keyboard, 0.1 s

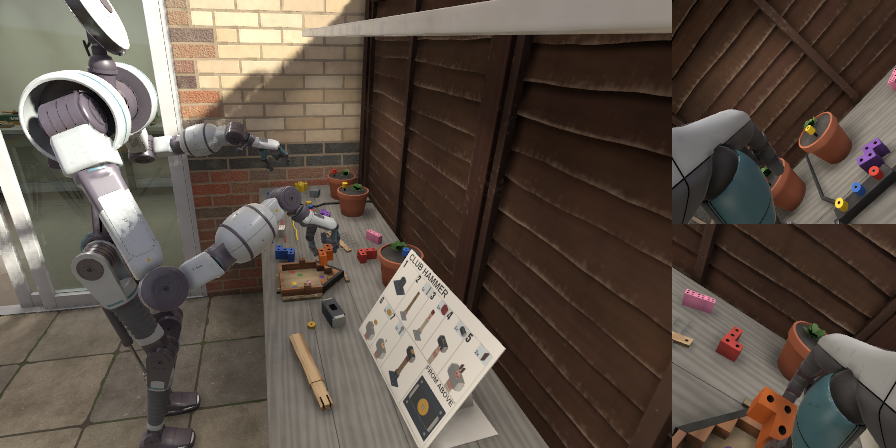R -26 674 1231, 9 99 4, 98 -10 19, 29, tips 22 23 153, 22 89 155, 8 56 79. L -267 555 1862, 33 90 30, -93 36 -8, 42, tips 21 -15 153, 22 -100 155, 9 -55 93. Base. Camera 1571, 1 42 91, 100 -2 0

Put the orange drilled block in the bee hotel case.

R> f11 k1 j1 x15
